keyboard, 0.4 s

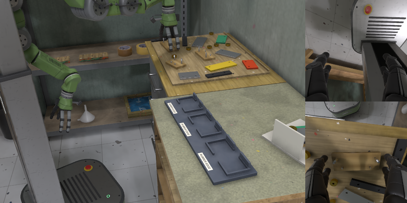R 53 562 1536, 0 100 0, -29 0 96, 126, tips 18 -77 145, 18 76 146, -18 76 146, -18 -76 146. L -522 913 1387, -36 91 -23, 54 0 -84, 126, tips 18 74 147, 18 -74 147, -18 -74 147, -18 74 147. Base. Camera 1465, -3 50 86, 100 5 0

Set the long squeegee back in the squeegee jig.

R> f14
